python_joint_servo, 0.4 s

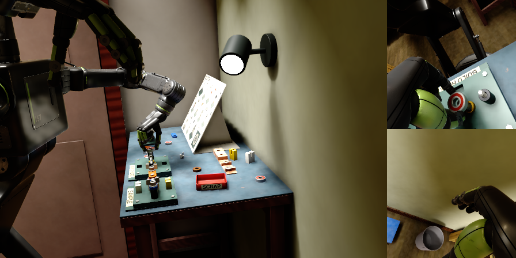R joints 130 75 -88 82 -90 95 -173, 442 -488 417, -1 0 -100, 100 0 -1, 96, tips 15 -12 123, 21 106 124, 4 106 125, -13 107 122, -28 104 102. L joints 81 51 -91 101 117 -96 -110, 351 219 83, 0 0 -100, 95 32 0, 16, tips 15 -25 125, 15 -68 126, 6 -44 68, -10 -41 60, -22 -41 54. Torso joints 443. Base. Camera 613 -960 459, -8 96 -26, 99 6 -8
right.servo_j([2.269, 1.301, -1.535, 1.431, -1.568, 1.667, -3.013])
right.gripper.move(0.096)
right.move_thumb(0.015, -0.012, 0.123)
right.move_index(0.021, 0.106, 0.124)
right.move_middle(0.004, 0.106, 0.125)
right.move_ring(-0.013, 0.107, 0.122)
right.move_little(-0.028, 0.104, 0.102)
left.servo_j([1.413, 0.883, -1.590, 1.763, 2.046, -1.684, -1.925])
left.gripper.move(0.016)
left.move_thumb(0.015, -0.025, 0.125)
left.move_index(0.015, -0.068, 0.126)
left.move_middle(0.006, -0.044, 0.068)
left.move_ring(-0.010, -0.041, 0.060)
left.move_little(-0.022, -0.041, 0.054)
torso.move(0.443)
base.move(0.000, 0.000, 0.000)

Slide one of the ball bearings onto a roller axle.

right.servo_j([2.269, 1.302, -1.535, 1.431, -1.568, 1.666, -3.013])
left.servo_j([1.406, 0.881, -1.590, 1.763, 2.042, -1.677, -1.924])
left.gripper.move(0.001)
left.move_thumb(0.015, -0.031, 0.124)
left.move_index(0.015, -0.062, 0.125)
left.move_little(-0.021, -0.040, 0.054)
